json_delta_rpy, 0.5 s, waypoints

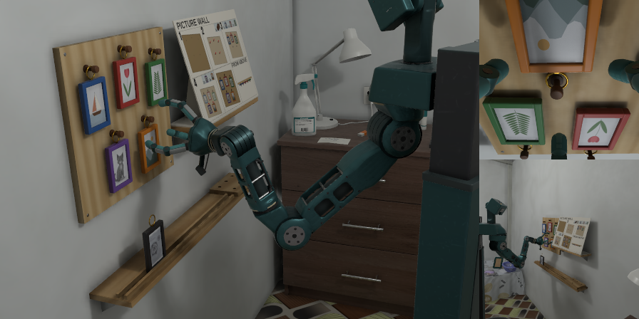R 532 360 1102, 89 43 17, -45 74 49, 106, tips 0 -62 152, 53 30 153, -53 31 152. Base. Camera -629 1132 1473, 71 -63 -32, -67 -74 -4

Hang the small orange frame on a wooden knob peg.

{"arm": {"position": {"x": -74.4, "y": -35.7, "z": -47.9}, "rotation": {"roll": 0.0, "pitch": 0.0, "yaw": -0.5}, "thumb": {"thumb_x": 0.0, "thumb_y": -0.3, "thumb_z": 0.0}, "index": {"index_x": 0.7, "index_y": 0.3, "index_z": 0.0}, "middle": {"middle_x": -0.4, "middle_y": 0.0, "middle_z": 0.0}}}
